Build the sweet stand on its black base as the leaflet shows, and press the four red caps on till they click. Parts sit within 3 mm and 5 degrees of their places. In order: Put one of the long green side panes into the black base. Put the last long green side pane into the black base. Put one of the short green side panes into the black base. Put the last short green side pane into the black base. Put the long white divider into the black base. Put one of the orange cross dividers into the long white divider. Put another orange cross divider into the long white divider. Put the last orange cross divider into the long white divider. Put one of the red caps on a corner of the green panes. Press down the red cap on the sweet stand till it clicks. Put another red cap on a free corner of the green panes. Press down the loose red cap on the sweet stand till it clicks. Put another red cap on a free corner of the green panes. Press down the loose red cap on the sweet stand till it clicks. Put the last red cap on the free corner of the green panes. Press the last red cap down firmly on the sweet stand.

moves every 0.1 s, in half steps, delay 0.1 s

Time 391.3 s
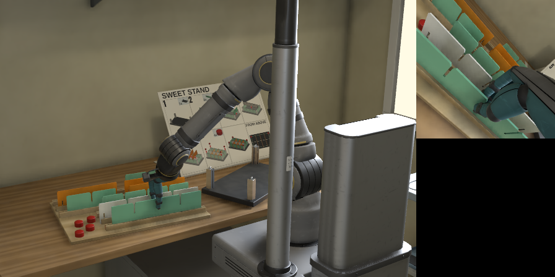C517 R463669641500600500458500591000t513532604i517543605m503544605e537572617

R501412502
R500410500
R501418502
R502444499500500500500
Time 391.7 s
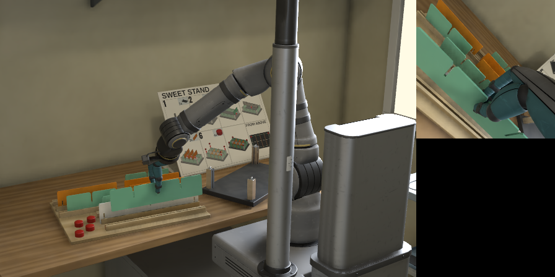C517 R463655641500600500458500591000t513532604i517543606m503543605e545570607

hold
hold
hold
hold
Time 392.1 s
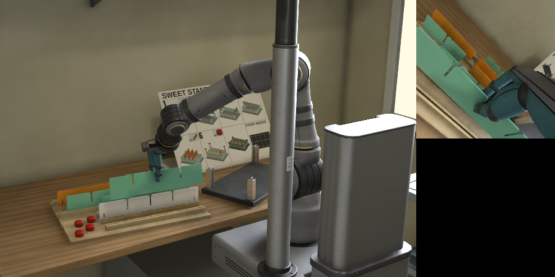C517 R463650641500600500458500591000t513532604i517543606m503543605e546569605

R514492522500496500500
R530486546500492500500
R554484577502488499500
R573486597503482501500
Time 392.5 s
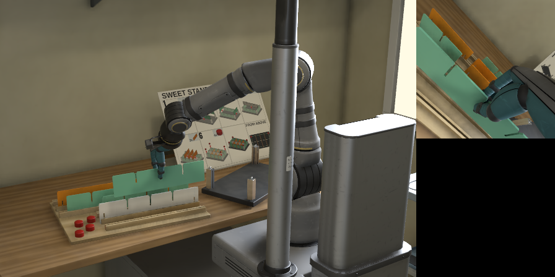C517 R465649645500600500456500590000t513532604i517543606m503543605e547569603

R586490607503480501500
R594492610503478501500
R600494608504478500500
R605496605504478500500
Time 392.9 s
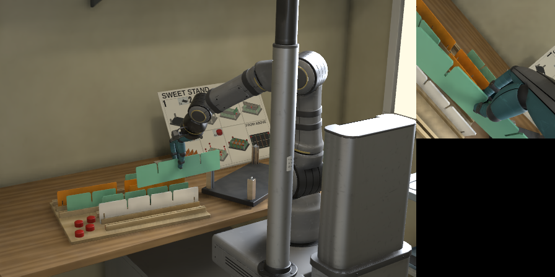C517 R479647661499600501446499584000t513532604i517543606m503543605e553569597

R612498600506478500500
R617500596504478498500
R619500591504478498500
R623500585504476498500
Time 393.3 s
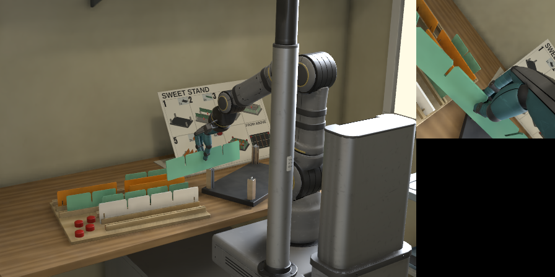C517 R497647677499600502436498577000t513532604i517543606m503543605e558569599

R626500582504476500500
R630500576504476500500
R632500570504478500500
R634500565504478498500
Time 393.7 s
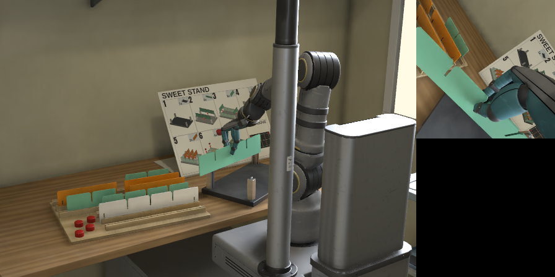C517 R518647689498600504427496568000t513532604i517543606m503543605e561569603

R636500560506478498500
R635502554506478500500
R618504544504482500500
R591506531504486500500
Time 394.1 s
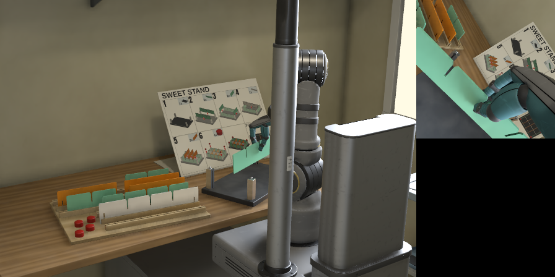C517 R542648699498600506419495558000t513532604i517543606m503543605e554569614

R558504519502490499500
hold
hold
hold
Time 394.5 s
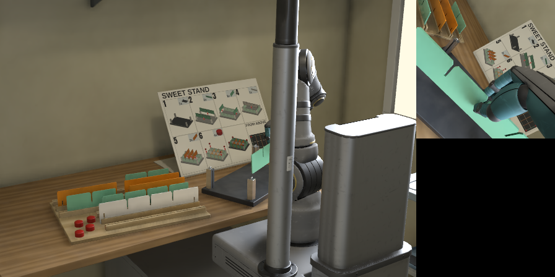C517 R549648701497600506416494554000t513532604i517543606m503543605e551571619

hold
hold
R500506500501500502500
R500512500502500504500
R502520499
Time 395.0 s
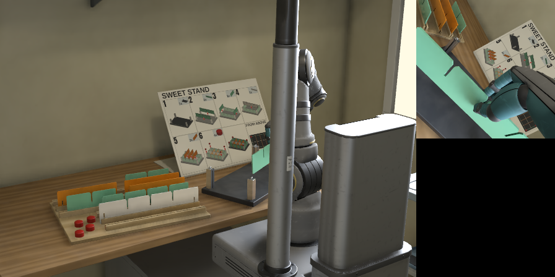C517 R549649701497600507416494554000t513532604i517543606m503543605e550571619

R501522502
R501524502
R500522500
R499520498t500509497i500493497m501497500
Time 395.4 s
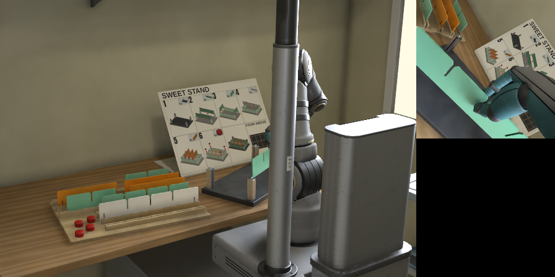C517 R549652701496600507416493554000t513532604i517543606m503543605e549571621

R497516499
R498514501497500503500
R501514502495500504500
R501516502492500506500
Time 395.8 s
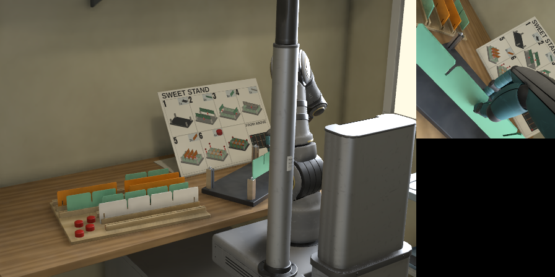C517 R549655701495600507416492554000t512532604i518543605m504543606e548572623

R501518502492500506500
R501514502493498505500
hold
Rt502510497m500497498
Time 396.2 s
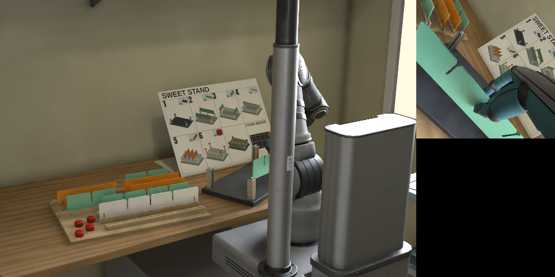C517 R550657701492600503416492554000t512532604i518543605m504543606e546574627

R497500499498500501500
hold
hold
hold
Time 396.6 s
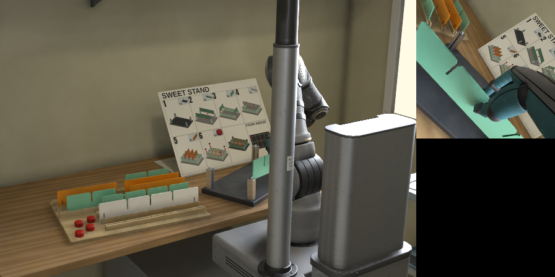C517 R550658701492600502416492554000t512532604i518543605m504543606e546574629

R499480498
R499460498502500499500
R496446495507500495500
R493446494512500493500
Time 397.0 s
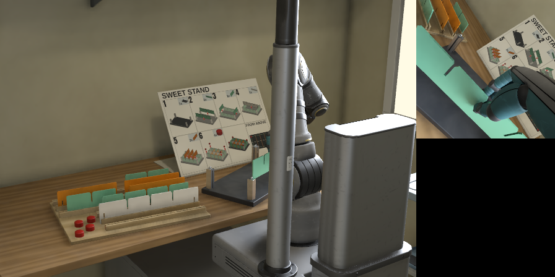C517 R550654701492600502416492554000t513532604i518543605m504543606e547573627

R493462494
hold
R499494498501500497500
hold
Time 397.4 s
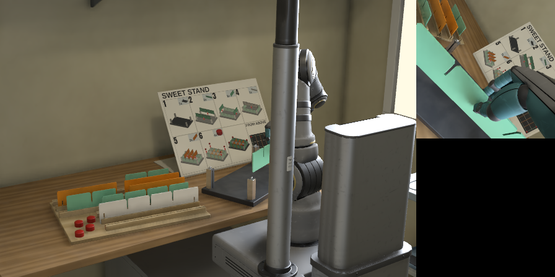C517 R549648700495600507416492554000t513532604i518543605m504544606e551571619

hold
hold
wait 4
R498500501t502510496m500496497
hold
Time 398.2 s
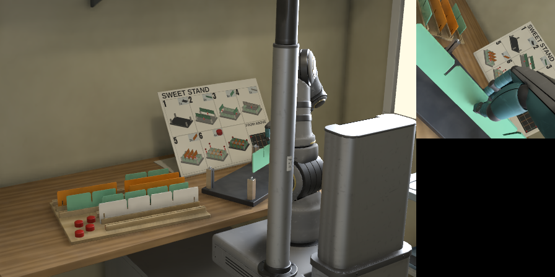C517 R549648700496600507416493554000t513532604i518543605m504544606e551571618

hold
hold
R502502504504500500500
R504508505506500500500
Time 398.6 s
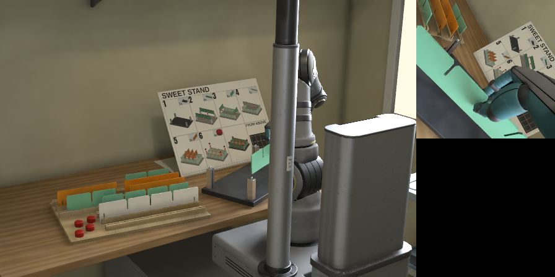C517 R549649700496600507416493554000t513532604i518543605m504543605e551570618

R505514507506500500500
R504520505
R502522504
R501522502
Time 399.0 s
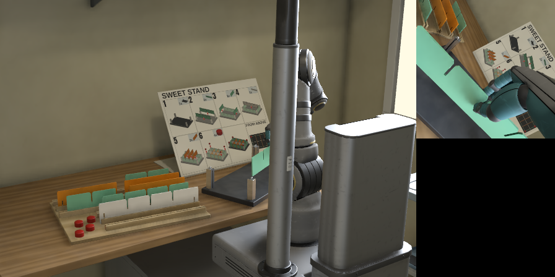C517 R549651701496599510416491554000t513532604i518543605m504543605e550571620

R499518498
R499516498
R499514498496500502500
R501516502495500504500
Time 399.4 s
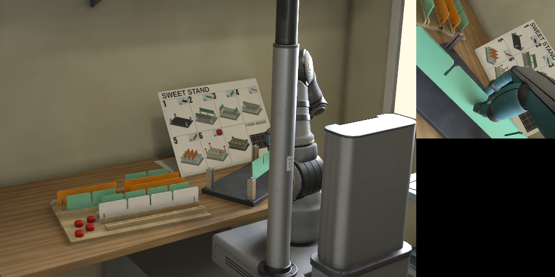C517 R549654701496599510416491554000t513533604i518543605m504543605e550571621

R502516504492500506500
R502518506492500506500
R502514504493500505500
hold
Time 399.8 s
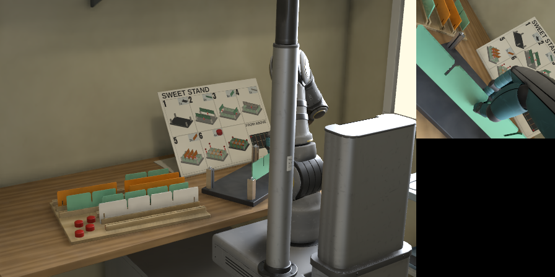C517 R549656701494600507416491554000t513532604i518543605m504543605e548573625

hold
hold
hold
R502512504496500502500t502510497m500497499e486510519
R502528504495500504500
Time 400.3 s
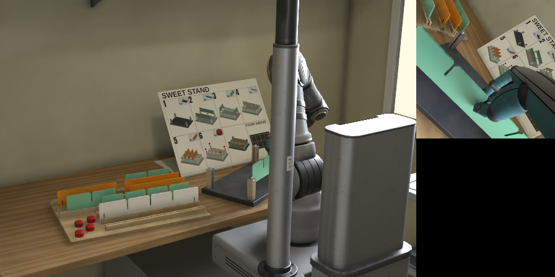C517 R550658701492600505416491554000t513532604i518543605m504543605e546574627

R502544504
R501552502
R501550502
R501542502
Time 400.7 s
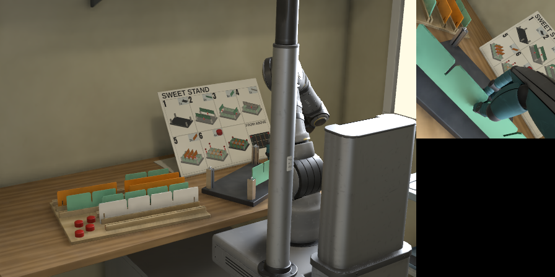C517 R550663701490599503417490554000t513532604i518543605m504543605e544576632

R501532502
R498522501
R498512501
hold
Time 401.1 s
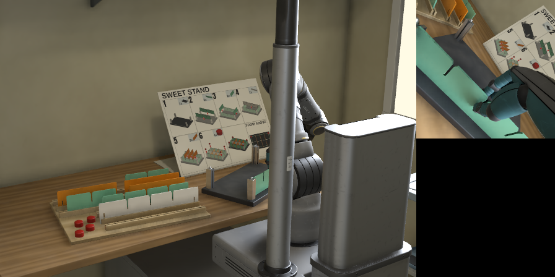C517 R550670701490599503417490554000t513532604i518543605m504543605e543579636

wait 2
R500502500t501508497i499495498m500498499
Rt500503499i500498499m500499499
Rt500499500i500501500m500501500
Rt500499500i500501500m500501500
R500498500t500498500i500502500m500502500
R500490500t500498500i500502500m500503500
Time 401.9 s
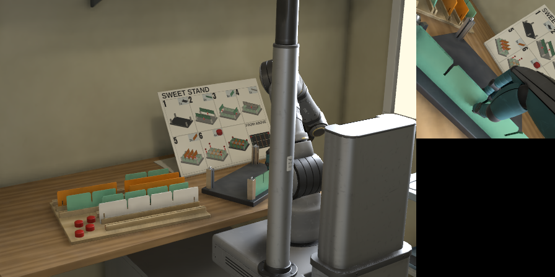C517 R550670701490599503417490554001t514531604i518545605m504544605e543579637

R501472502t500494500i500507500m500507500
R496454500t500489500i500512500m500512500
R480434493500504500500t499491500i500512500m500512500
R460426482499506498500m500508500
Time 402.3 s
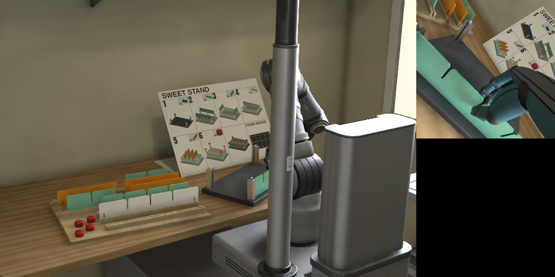C517 R550667701490599503417490554013t514525604i518551605m504551605e544577634

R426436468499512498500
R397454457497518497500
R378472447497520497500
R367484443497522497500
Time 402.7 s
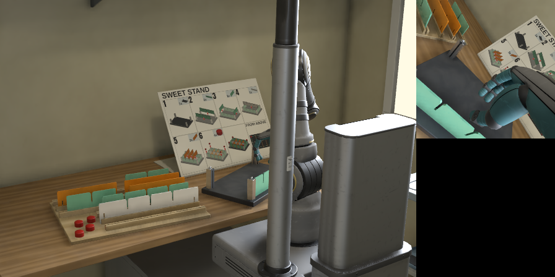C517 R540656697492600503420492559026t513520604i518559605m503559605e550571619

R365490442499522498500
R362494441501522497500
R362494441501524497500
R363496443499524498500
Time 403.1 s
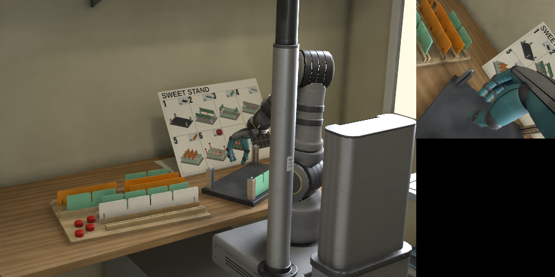C517 R518655688495600502427495569027t513520604i518559605m503559605e560569607

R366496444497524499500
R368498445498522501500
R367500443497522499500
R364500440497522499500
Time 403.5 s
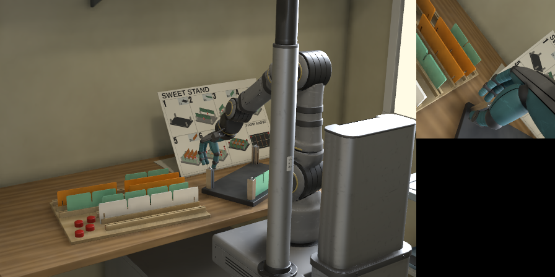C517 R494654678498600502438497579027t513520604i518559605m503559605e553569605

R361502439497522499500
R362504441498524501500
R363510443498524501500
R368518445500524500500
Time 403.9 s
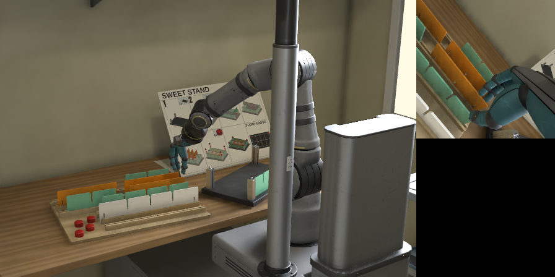C517 R474655670500600500447500585027t513520604i518559605m503559605e547569610

R393528456500518500500
R424536469500514500500
R458530483
R479518491
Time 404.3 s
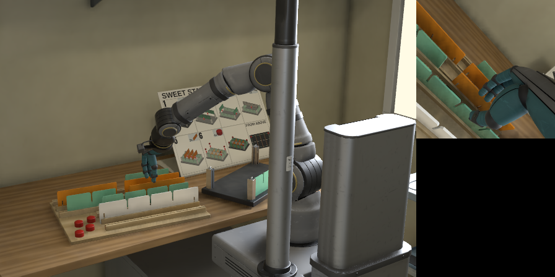C517 R456659662501600500457500590027t513520604i518559605m503559605e535574619

hold
hold
hold
hold
hold
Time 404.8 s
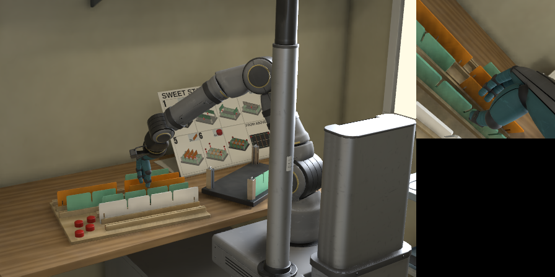C517 R453661661500600500458500591027t513520604i518559605m503559605e532575620

R503498503
hold
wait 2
R503524503t500502500i499498500m500498500
R503548503t500506500i499495500m500495500
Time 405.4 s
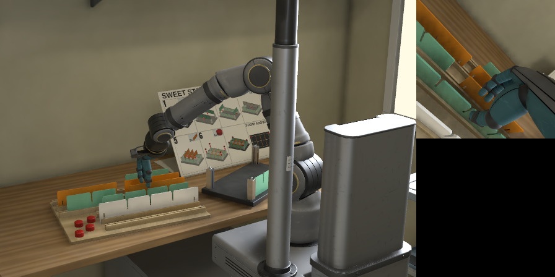C517 R453661661500600500458500591027t513520604i518559605m503559605e532575620

R503560503i500495500m500495500
R503556501501500502500t500505500i500495500m500495500
R503538501t500504500i500495500m500495500
Rt500504500i500495500m500495500
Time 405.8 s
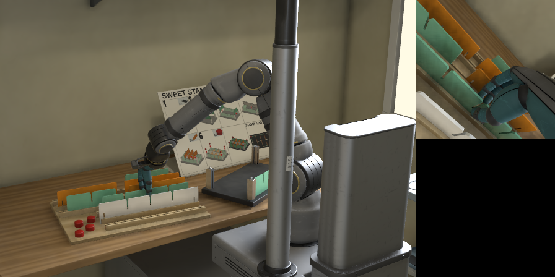C517 R454670662500600500458500591015t513525604i518553605m504553605e529577622

Rt500504500i500494500m500495500
Rt500504500i500494500m500495500
Rt500504500i500494500m500495500
Rt500504500i500494500m500494500
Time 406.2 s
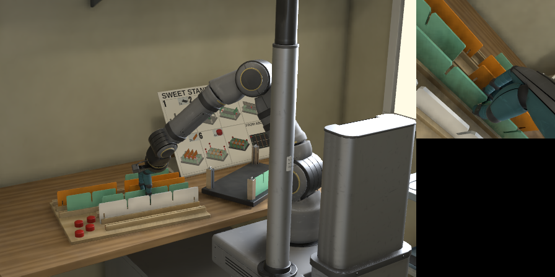C517 R454672661499600500458499591004t513530604i518547606m504547606e528577622

Rt500505500
Rt500502499m500499499
Rt500506497i499495498m500499498
Rt501510496i499493497m500497498
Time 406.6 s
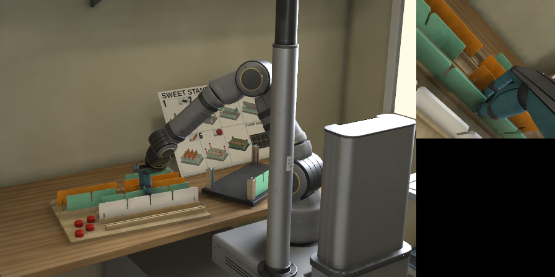C517 R454672662499600500458499591000t513531605i518544606m503544606e528577622

Rt501511496i499492497m500497498
hold
R500490500
R500480500
R500462500
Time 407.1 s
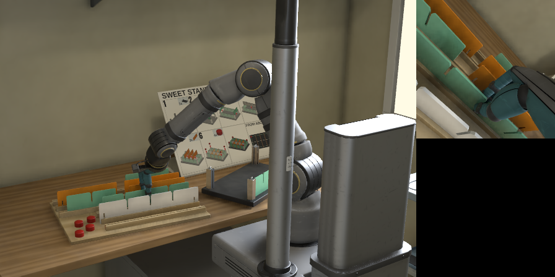C517 R453671661500600500458500591000t513532604i517543606m503544605e528577622

R501446502
R501426502
R503412501
R503410501
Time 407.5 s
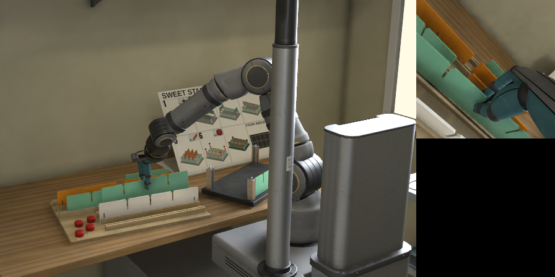C517 R453662662499600500458499591000t513532604i517543606m503544605e531575620

R502418499
R500444500
hold
hold
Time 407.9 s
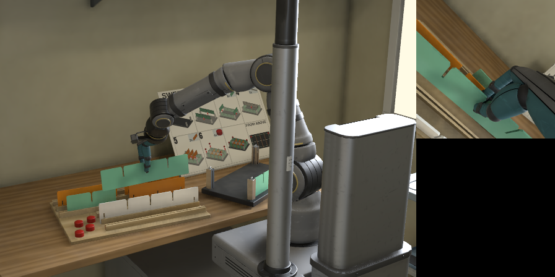C517 R453650661499600500458499591000t513532604i517543606m503544605e536573617

hold
hold
R519492518500496500500
R538486538500492500500
R563486562500486500500
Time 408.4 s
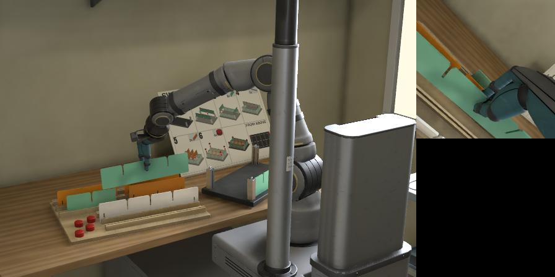C517 R454650662500600500458500591000t513532604i517543606m503544605e537572616

R581488579502482499500
R593492591503480501500
R599494595503478501500
R600496599503478501500
